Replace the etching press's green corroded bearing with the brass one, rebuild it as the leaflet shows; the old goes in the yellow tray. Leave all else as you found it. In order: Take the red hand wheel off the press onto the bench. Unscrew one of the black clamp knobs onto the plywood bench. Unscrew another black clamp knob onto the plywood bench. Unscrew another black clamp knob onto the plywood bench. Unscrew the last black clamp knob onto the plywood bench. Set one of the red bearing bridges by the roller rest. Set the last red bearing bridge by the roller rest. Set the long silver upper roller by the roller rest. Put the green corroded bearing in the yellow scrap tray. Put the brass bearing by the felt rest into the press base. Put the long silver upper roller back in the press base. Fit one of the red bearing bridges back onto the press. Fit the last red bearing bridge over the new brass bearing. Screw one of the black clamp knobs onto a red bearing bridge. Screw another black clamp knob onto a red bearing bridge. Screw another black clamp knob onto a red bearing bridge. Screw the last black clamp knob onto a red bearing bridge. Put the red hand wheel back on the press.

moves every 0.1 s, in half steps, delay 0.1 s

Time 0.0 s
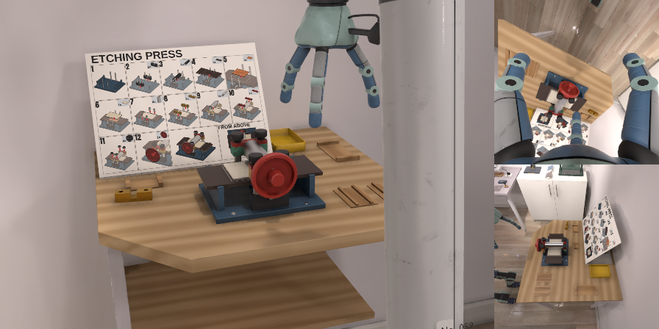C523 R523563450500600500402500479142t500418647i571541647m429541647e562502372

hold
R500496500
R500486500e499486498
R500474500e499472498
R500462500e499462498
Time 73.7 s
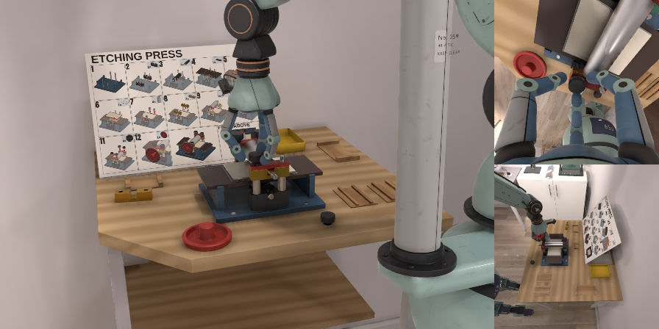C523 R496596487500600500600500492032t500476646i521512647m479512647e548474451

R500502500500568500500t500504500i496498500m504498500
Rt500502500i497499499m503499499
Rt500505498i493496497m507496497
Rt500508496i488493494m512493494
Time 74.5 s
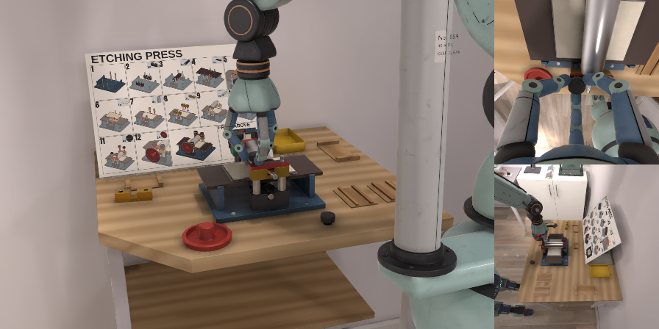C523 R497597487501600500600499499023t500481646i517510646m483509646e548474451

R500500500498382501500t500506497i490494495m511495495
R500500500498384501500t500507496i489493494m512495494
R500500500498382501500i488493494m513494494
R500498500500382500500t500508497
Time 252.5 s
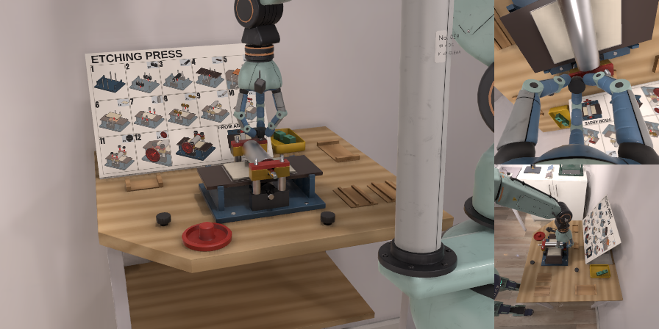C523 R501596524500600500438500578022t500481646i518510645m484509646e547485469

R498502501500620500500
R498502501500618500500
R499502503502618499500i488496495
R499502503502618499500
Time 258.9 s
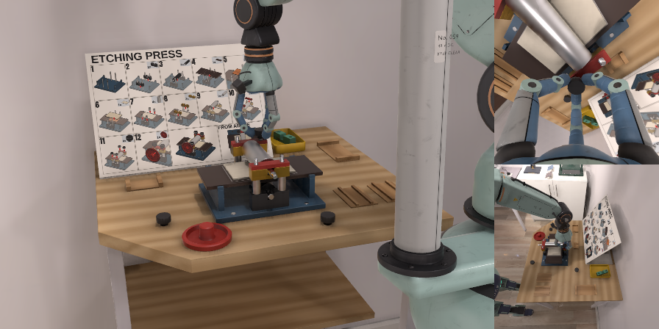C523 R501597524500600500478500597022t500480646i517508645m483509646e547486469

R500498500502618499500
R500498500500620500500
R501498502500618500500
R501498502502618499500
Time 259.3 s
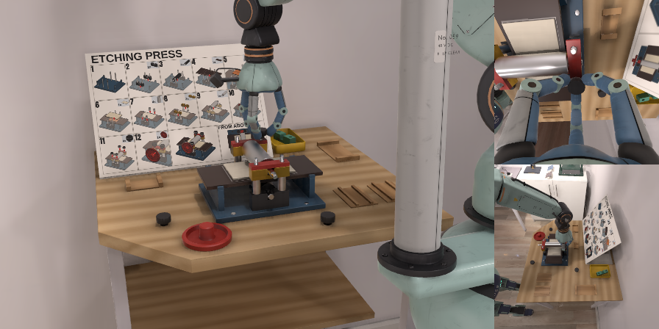C523 R501597524500600499554500584022t500480646i516508645m483509646e547486469

R500498500502618499500
R500498500502618499500
R500498500500618500500
R500498500500616500500t500506498i490498496m509495496
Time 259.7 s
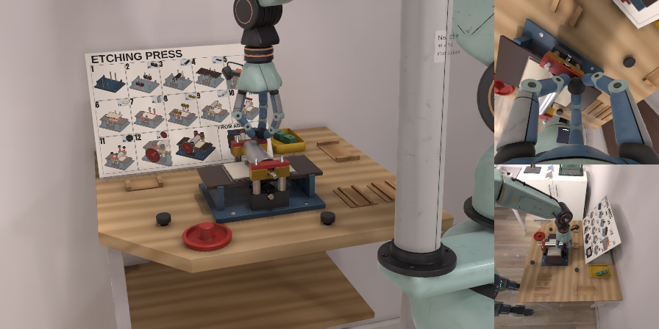C523 R501597524500600500599500511022t500480645i516508645m483509646e547485469

R500498500502618499500t500502499i497499499m503498499
R500498500502610499500t500499500i501500500m499500500
R500500500500570500500t500496500i503501500m498501500
R500500500500524500500t500495500i503502500m496501500
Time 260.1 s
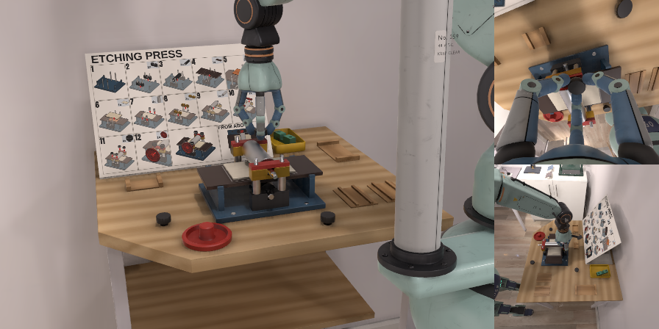C523 R501597524500600500580500440027t500478646i519509646m481511646e547485469

Rt500497500
Ri503502500m497501500
R500500500500492500500t500499500i503502500m498502500
R500496500500450500500t500498501i502502500
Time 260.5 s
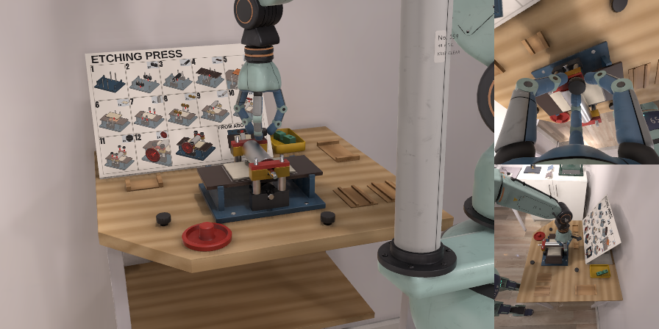C523 R501597524500600500581500441033t500476646i521511646m478512646e547485469

R500492500500406500500i502502500m499502500
R500494500500386500500
R500498500498382501500t500499500
R500500500498382501500
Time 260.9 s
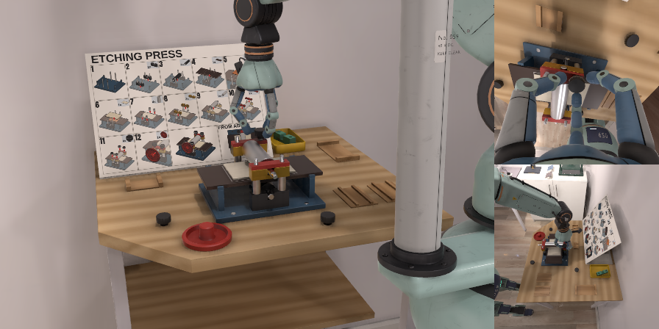C523 R501596524500600500596500528037t500473646i523513646m477513646e548485469

R501500502500382500500
R500500500500384500500
R500500500498382501500
R500500500498382501500
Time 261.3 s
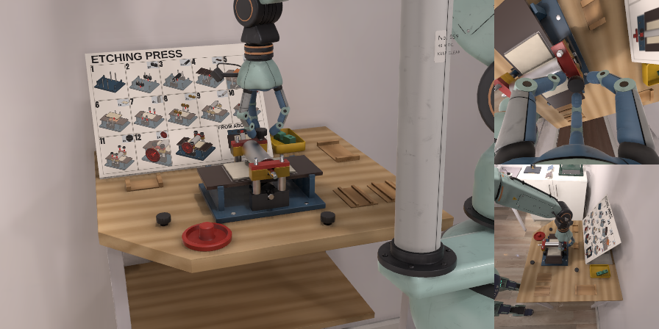C523 R501596524500600500548500588038t500473646i523513646m477513646e548485469

R500500500500382500500
R500500500500382500500
R500500500498382501500
R500500500498382501500
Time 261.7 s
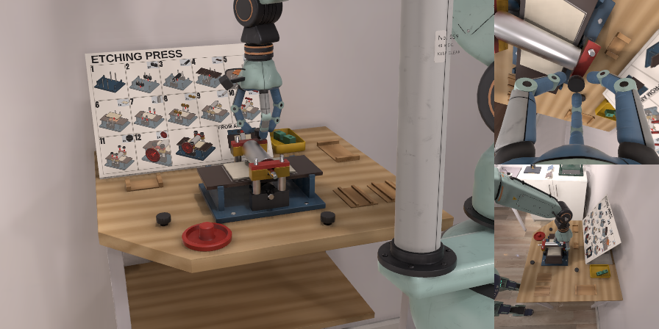C523 R501596524500600500451500587038t500473646i523513646m477513646e548485469

R500500500500384500500
R500500500500384500500
R500500500498382501500
R500500500498382501500
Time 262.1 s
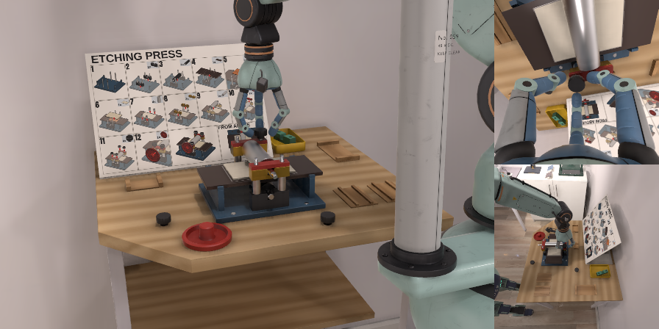C523 R501596524500600500404500527038t500473646i523513646m477513646e548485469

R500500500500382500500
R500500500500382500500
R500500500500382500500
R500500500500382500500
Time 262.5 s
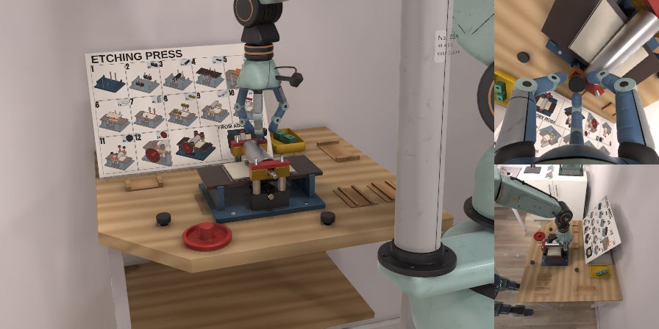C523 R501596524500600500419500441038t500473646i523513646m477513646e548485469

R500500500500382500500
R500502500498382501500
R500504500498384501500t500504500i497499500m504498500
R500504500500382500500
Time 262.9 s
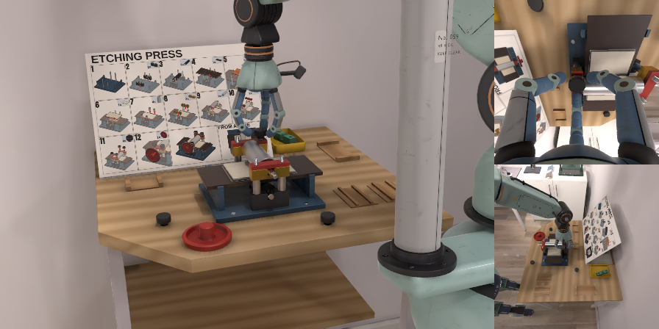C523 R501596524500600500507500400034t500475646i522513646m479513646e547485469

R500504500500390500500t500504500m504498500
R500504500500432500500t500504500i497498500m504497500
R500502500500478500500t500504500i497498500
Rm500499500
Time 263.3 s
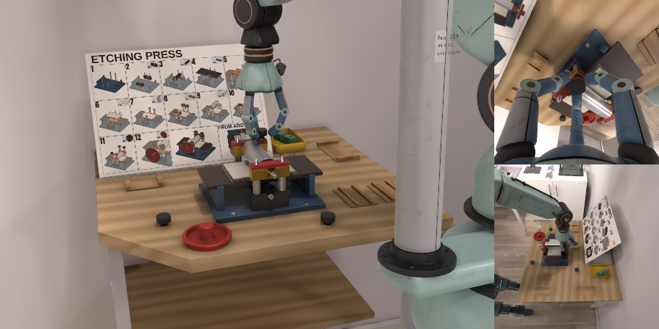C523 R501597524501600500547500412026t500480646i519511646m482510647e547486469

Rt500501500i499500500m502499499
R500500500500508500500t500503498i496498498m506497497
R500500500500550500500m507496497
R500500500500594500500t500504498i495497498m507496497
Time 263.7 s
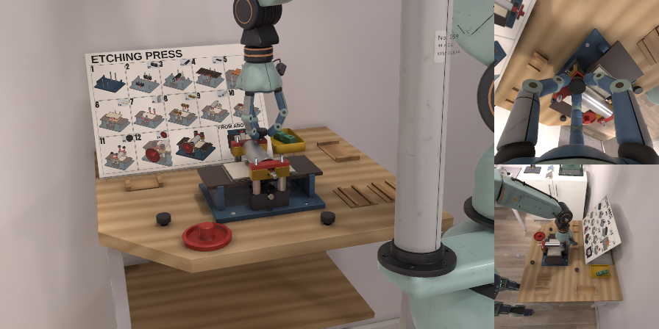C523 R500597524501600500532500405024t500480646i518510646m483510646e547486469

R501500502500614500500t500505498i494497498m507495497
R501500502502616499500t500506498i492497497m508494497
R500500500502618499500t500507498i491496496m509493496
R500500500500618500500t500508497i489495495m510492495
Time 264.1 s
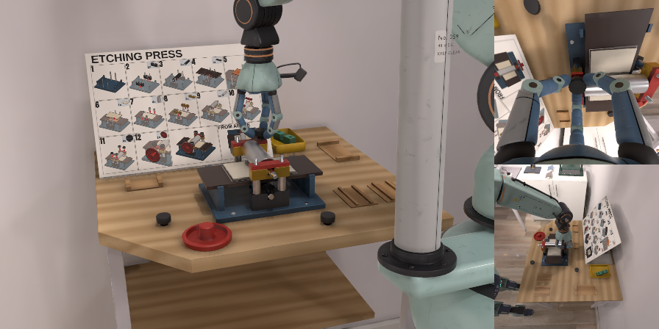C523 R500597524500600500447500415023t500481646i518509646m484510646e547486469

R500500500500618500500t500509496i488495494m511492494
R500500500500618500500i487495494
R500500500500618500500
R500500500500618500500
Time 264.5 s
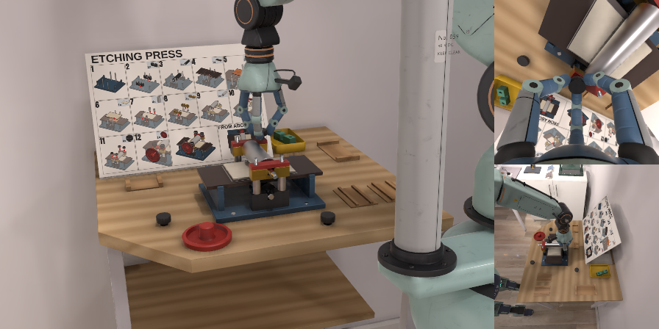C523 R501597524500600500400500500022t500481646i518509645m484509646e547486469

R500500500502618499500
R498498501502618499500
R498498501500618500500
R498500501500618500500
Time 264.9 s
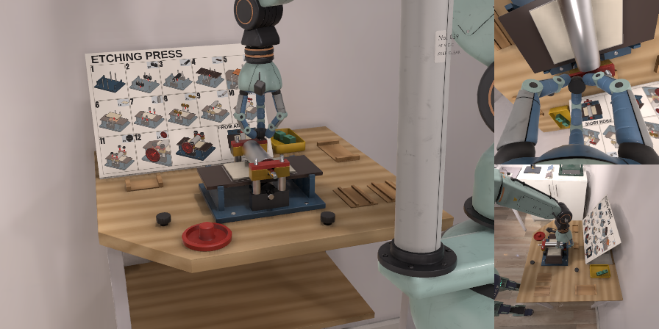C523 R501597524500600500438500578022t500481646i517509645m484508646e547485469

R498500501500616500500
R498500501500618500500
R498500501500618500500
R498500501502618499500
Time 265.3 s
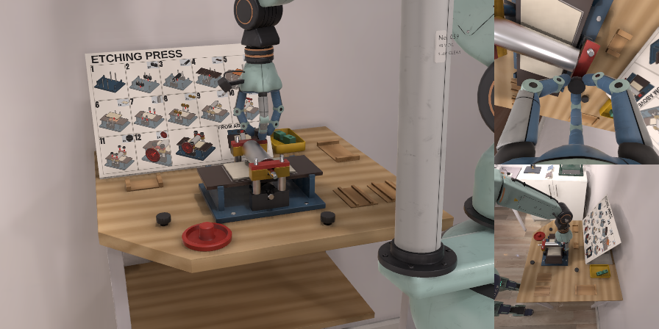C523 R501597524500600500511500599022t500481646i517509645m483508646e547486469

R498500501502620499500
R498500501502618499500
R499500503502618499500
R499500503503618501500t500510496i490494495m513493494
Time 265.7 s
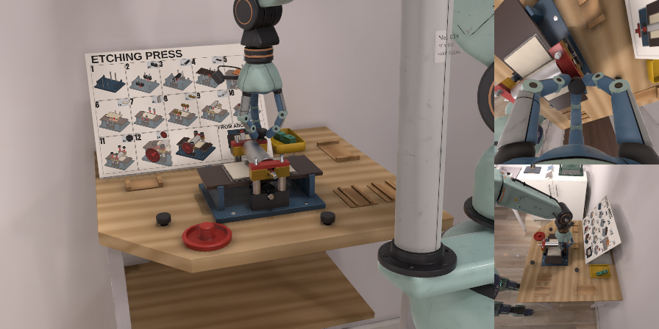C523 R501597524501600500585499553022t500481646i516509645m483508646e547486469

R499500503501618502500
R499500503500618500500t500507497i492496497m510495496
R501500502502618499500t500502499i497499499m503498499
R501500502502610499500t500498500i501500500m499500500
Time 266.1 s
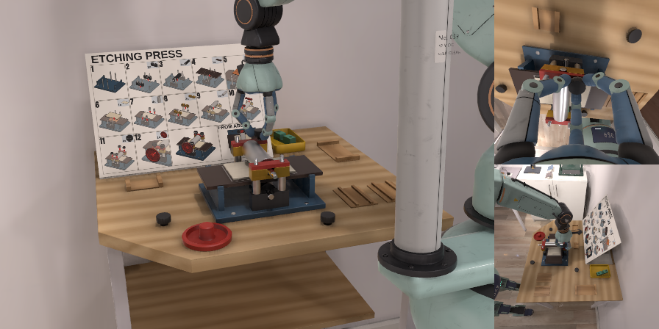C523 R500597524500600500594500466023t500481646i517510646m483509647e547485469

R501500502500568500500t500496500i502501500m497501500
R501500502500524500500t500495500i504503500m496502500
Rt500494500i505504500m495503499
Ri504502501m496503500
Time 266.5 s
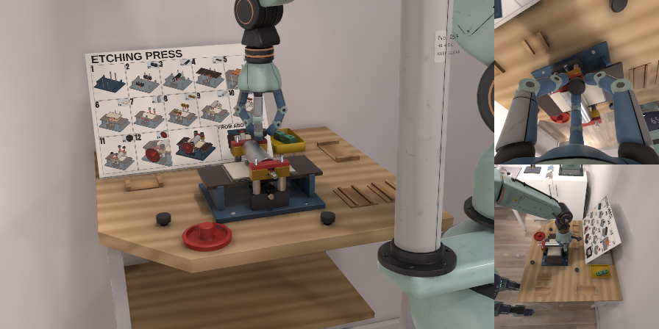C523 R501597524500600500579500439034t500474646i521513646m478512646e547485469

R500500500500490500500i502501501
R500496500500448500500t500499501i501500501
R500492500500406500500
R500494500500386500500
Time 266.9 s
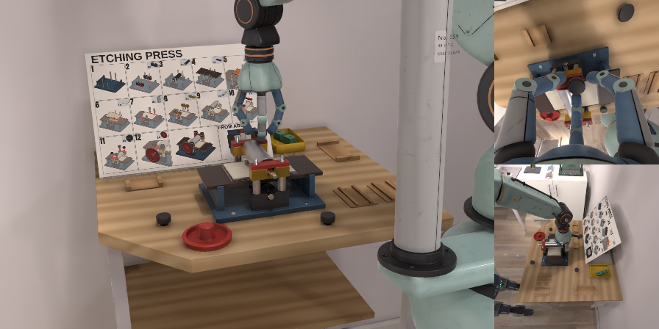C523 R501596524500600500596500473038t500473647i523513647m476513647e547485469

R500498500500384500500
R500500500498384501500
R500500500498382501500
R500500500500382500500
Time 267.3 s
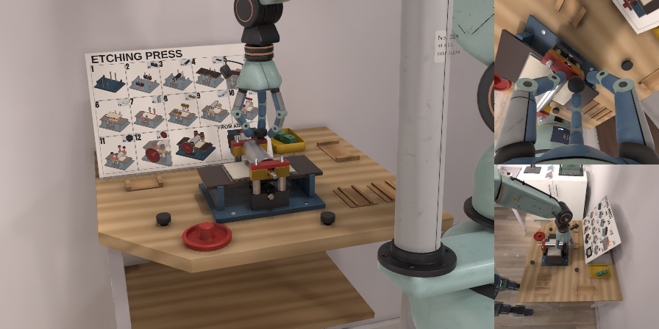C523 R501596524500600500581500558038t500473647i523513647m476513647e548485469

R500500500500382500500
R500500500498384501500
R500500500498384501500
R500500500500382500500
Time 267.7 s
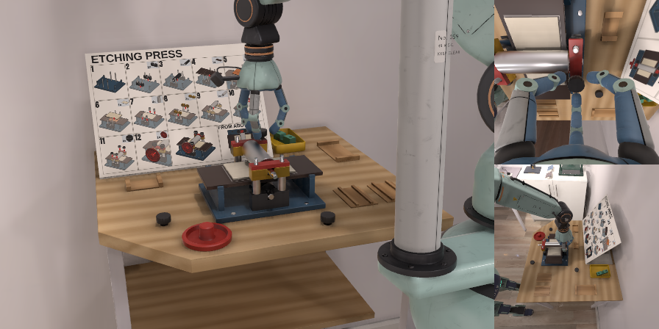C523 R501596524500600500494500600038t500473647i523513647m476513647e548485469

R500500500500380500500
R500500500500384500500
R500500500498384501500
R500500500498382501500
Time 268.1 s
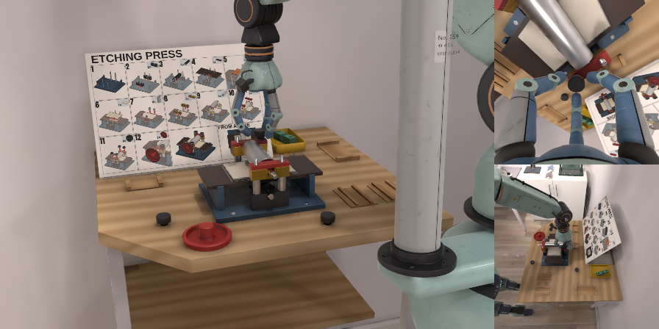C523 R501596524500600500425500566038t500473647i523513647m476513647e548485469

R500500500500382500500
R500500500500382500500
R500500500500384500500
R500500500500382500500
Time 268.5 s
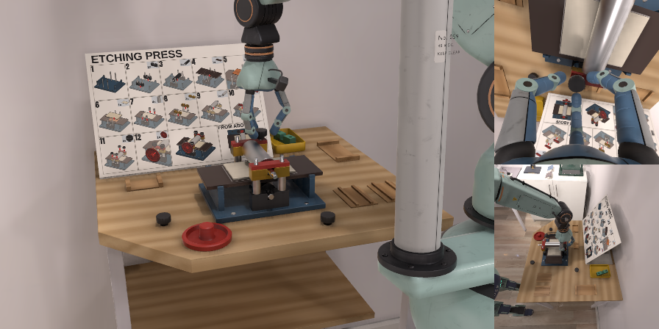C523 R501596524500600500402500482038t500473647i523513647m476513647e548485469

R500500500500384500500
R500500500500382500500
R500500500498382501500
R500502500498382501500
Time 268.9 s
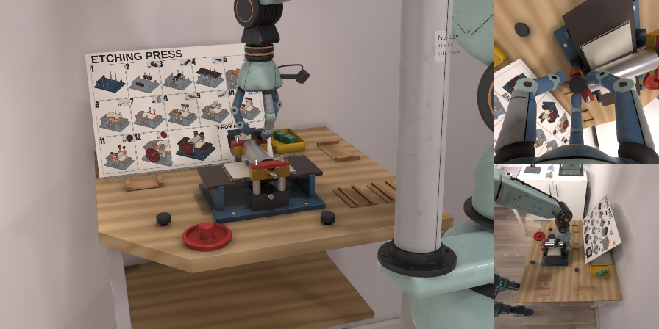C523 R501596524500600500463500407038t500473647i523513647m476513647e548485469

R500504500500382500500t500506500i495498500m505498500
R500506500500382500500
R500504500500390500500t500506500i495497500m505497500
R500502500500434500500t500502500i499499500m502499500
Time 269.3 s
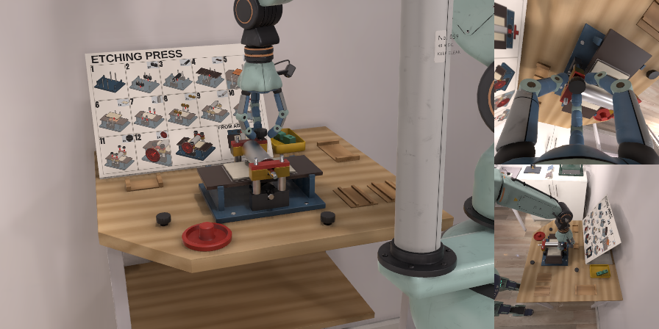C523 R501597524500600500537500407028t500479647i519511647m481511647e547486469

R500500500500476500500t500504498i495497498m505497498
Rt500508496i490494495m509495495
Rt500511495i486491493m514492493
R500500500500510500500
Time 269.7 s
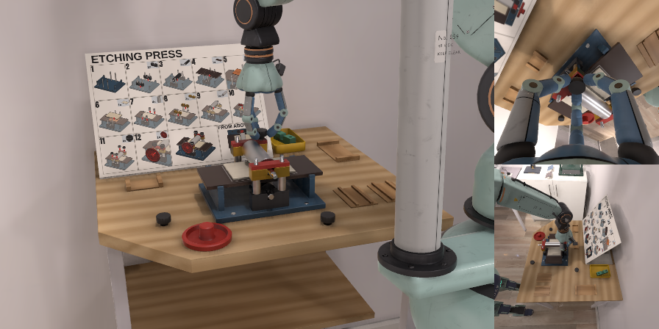C523 R501597524501600500547500412023t500482645i517510646m483510646e547486469

R500500500500550500500
R500500500500594500500
R500500500502614499500m511492494
R500500500502618499500i487493493
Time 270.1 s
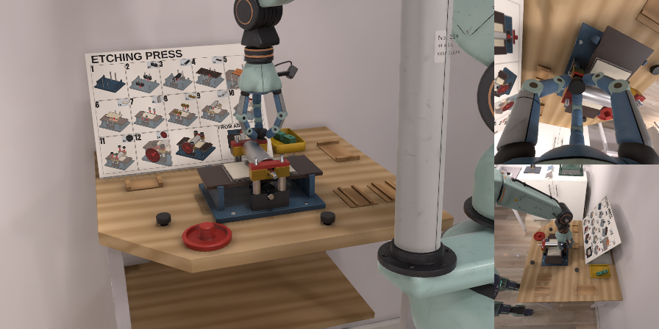C523 R501597524501600500478500402022t500482645i517510646m484511646e547486469

R500500500500618500500
R498500501500620500500
R498500501500618500500
R500500500502618499500
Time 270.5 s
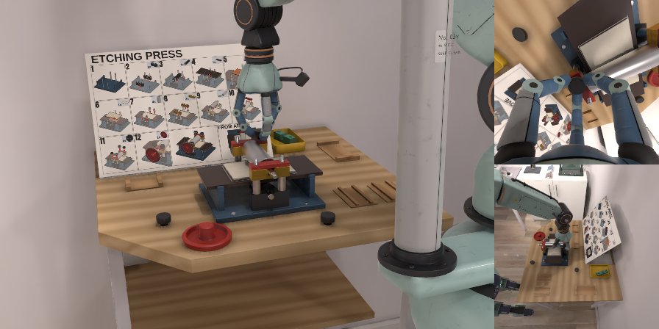C523 R501597524500600500410500457022t500482646i517509646m484510645e547486469

R501500502502616499500
R498500501500616500500i487494494m510492495
R498500501500618500500
R501500502500620500500
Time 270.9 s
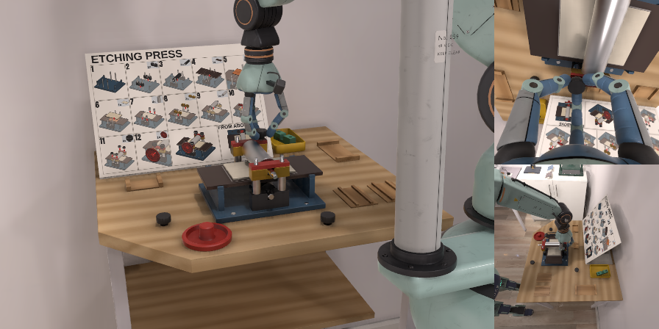C523 R501597524500600500406500533022t500481646i517509646m484510646e547486469

R500500500500618500500
R500500500502616499500
R499500503502618499500
R499500503500618500500
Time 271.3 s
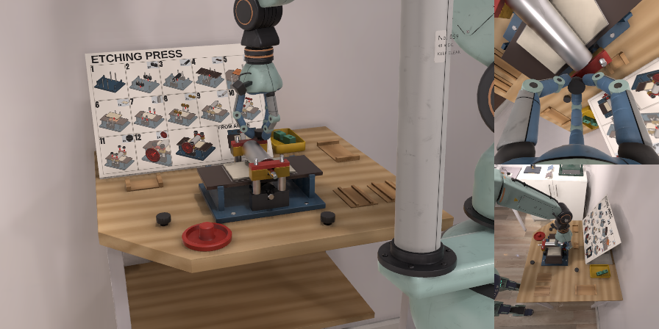C523 R501597524500600500478500598022t500481646i516509646m483509646e547486469

R501500502500618500500
R500500500502618499500
R500500500502618499500
R500500500500618500500
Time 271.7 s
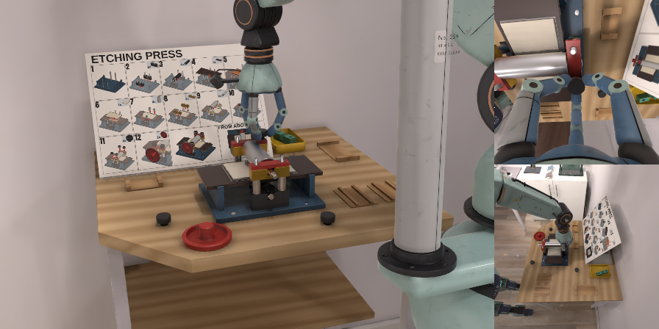C523 R501597524500600500563500578022t500481646i516510646m483509646e547486469

R500500500500618500500
R500500500502618499500
R500500500502618499500
R500500500502618499500t500507497i491495496m508494496
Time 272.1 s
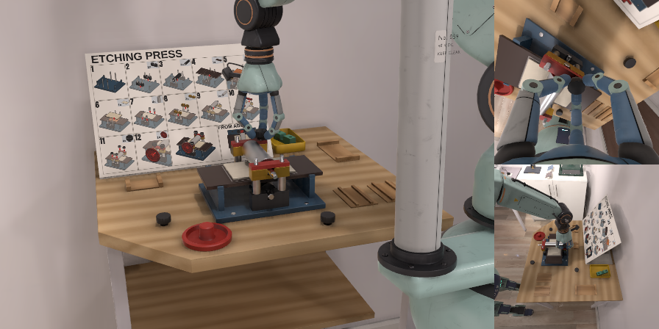C523 R501597524500600500600500499022t500481646i516510646m483510646e547486469

R500500500500616500500t500502499i497498499m503498499
R498500501500608500500t500499500i501500500m499500500
R498500501500570500500t500497500i502502500m497501500
Rt500495500i504503500m496502500
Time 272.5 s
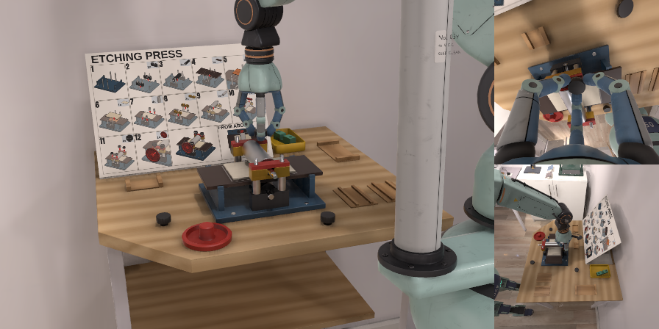C523 R501597524500600500580500441026t500480646i518511646m481511646e547486469

Rt500494501i505503500m495502500
hold
R502500499500492500500
R502496499500450500500
